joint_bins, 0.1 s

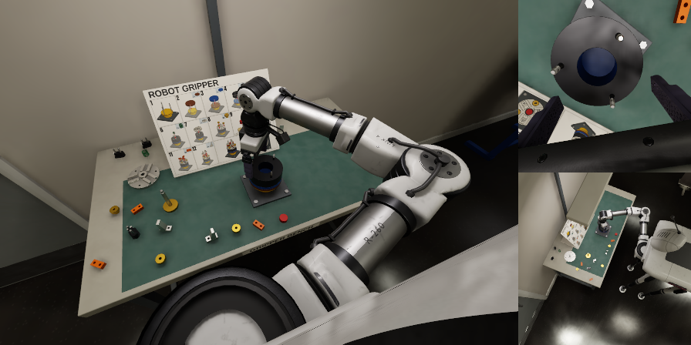R joints 79 95 -87 113 95 -91 165, 660 -179 977, 0 -1 -100, -74 67 0, 110. Torso joints 681. Base. Head -21 51. Camera 241 -27 1467, 59 -22 -78, -36 -93 0

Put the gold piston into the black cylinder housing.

120 129 131 131 131 126 118 255 127 128 128 128 128 128
